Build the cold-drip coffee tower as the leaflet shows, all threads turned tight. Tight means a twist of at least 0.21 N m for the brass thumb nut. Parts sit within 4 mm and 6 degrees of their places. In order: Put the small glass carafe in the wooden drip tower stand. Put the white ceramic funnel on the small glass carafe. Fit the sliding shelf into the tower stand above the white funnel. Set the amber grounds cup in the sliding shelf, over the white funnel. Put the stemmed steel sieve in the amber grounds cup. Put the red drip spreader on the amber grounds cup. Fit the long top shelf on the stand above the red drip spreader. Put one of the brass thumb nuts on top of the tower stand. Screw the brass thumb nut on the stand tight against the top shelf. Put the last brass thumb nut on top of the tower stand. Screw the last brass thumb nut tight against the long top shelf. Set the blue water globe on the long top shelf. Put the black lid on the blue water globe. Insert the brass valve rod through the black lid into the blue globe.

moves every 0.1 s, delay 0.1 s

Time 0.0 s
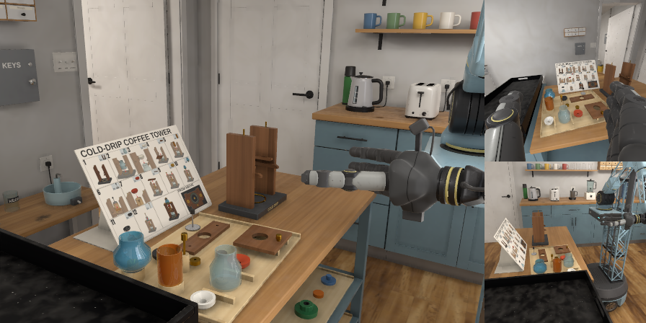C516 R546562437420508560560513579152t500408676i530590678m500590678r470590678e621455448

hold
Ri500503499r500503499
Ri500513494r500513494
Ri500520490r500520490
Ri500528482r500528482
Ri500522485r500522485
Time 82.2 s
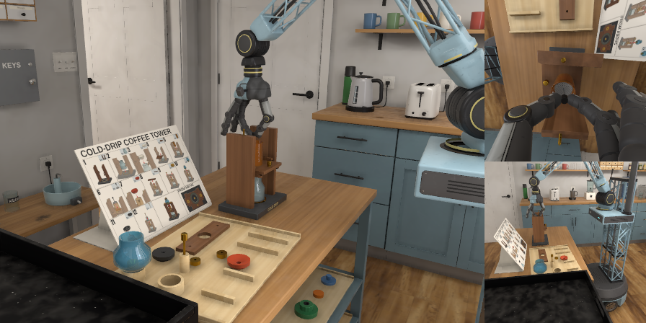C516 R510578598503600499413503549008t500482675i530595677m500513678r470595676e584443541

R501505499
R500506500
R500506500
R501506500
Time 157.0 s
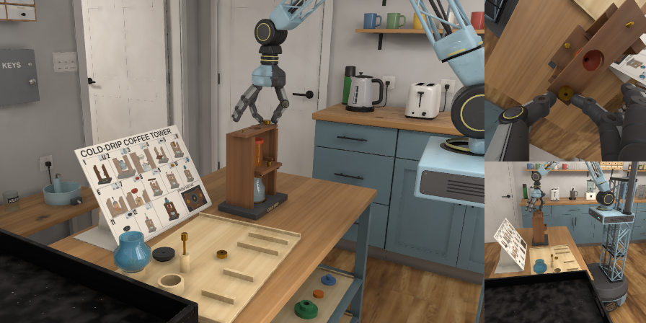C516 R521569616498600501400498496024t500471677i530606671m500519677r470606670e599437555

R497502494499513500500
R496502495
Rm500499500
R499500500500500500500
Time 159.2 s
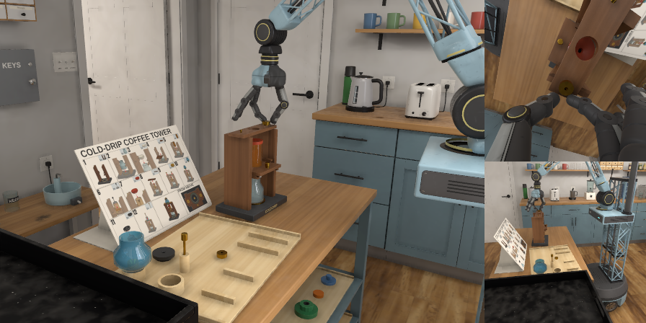C516 R521569615499600501401499516011t500478677i530606671m500512676r470606670e597437552

Rm500499500
Rt500504499m500498500
Rt500502499i500501499m500499500r500501500
R501500501500499500500t500495500i500507495m500507501r500507496
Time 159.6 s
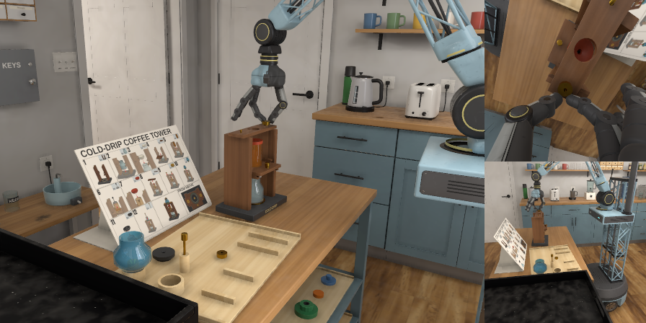C516 R521569615499600501401499516005t500483675i530606671m500511676r470606670e597437552

R501499501500498500500t500487501i500515489m500516502r500514490
R501497501500497500500t500483501i500515489m500520502r500515488
R500495501500496500500i500511491m500515501r500513490
R500493500500494500500i500507495
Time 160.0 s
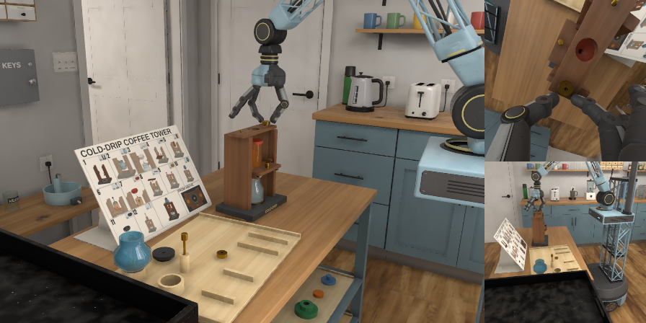C516 R521569615499600501401499513026t500474676i530617662m500524678r470617663e598437553

R500492500500491500500i500504497
R501492500500485500500
R500494499500478500500
R500497498500469500500i500502498
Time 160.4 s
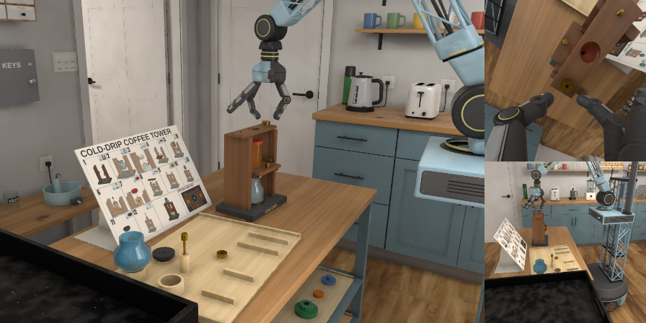C516 R521565615499600501400499499042t500467676i530624658m500531678r470625657e600436553

R499499497500462500500
R499499496500457500500
R499499494500454500500
R499500493500453500500
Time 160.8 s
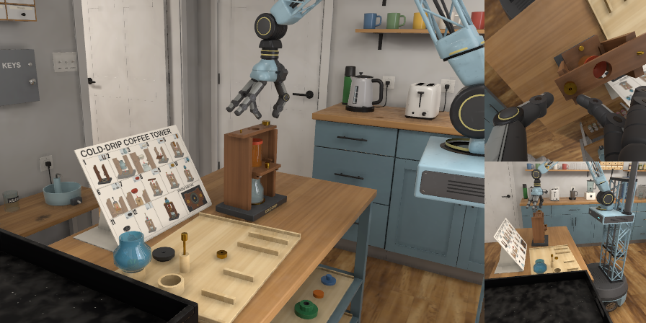C516 R521565614499600501414499449042t500466676i530622659m500532678r470625657e603436556

R499500493500454500500
R498500493500454500500
R499500493500454500500
R499500495500454500500
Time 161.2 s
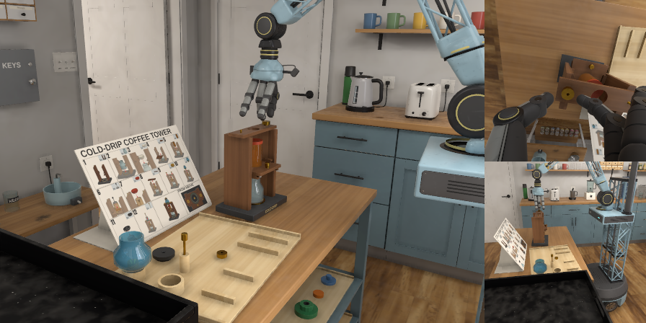C516 R521565611499600500466499406042t500466676i530623659m500532678r470625657e606435560

R499501497500454500500
R500502499499454500500e503502508
R500503499499454500500
R500504500500462500500
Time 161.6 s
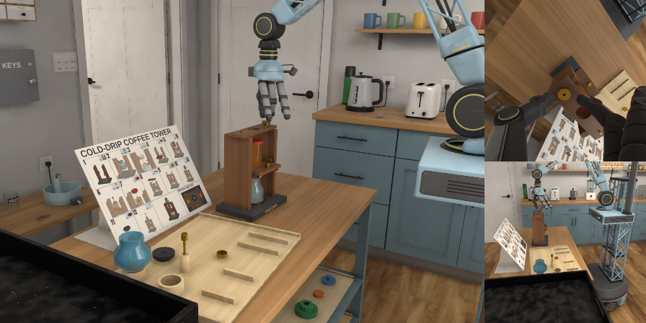C516 R520565609500600499533499406042t500466676i530623659m500532678r470625657e608436563

R500504500500473500500
R501504500500479500500
R500504500500481501500
R500503500500487501500
